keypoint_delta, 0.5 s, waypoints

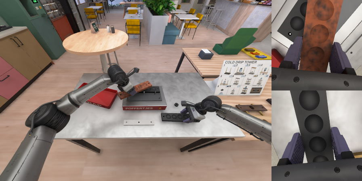R 321 555 259, -39 92 1, 3 0 100, 53. L -29 439 389, 37 90 21, 50 0 -87, 53. Base. Head 0 49. Camera 590, 0 75 66, 100 0 0

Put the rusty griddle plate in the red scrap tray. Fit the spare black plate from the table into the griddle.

R474394515501500510499500490 L469499496489500554464499507
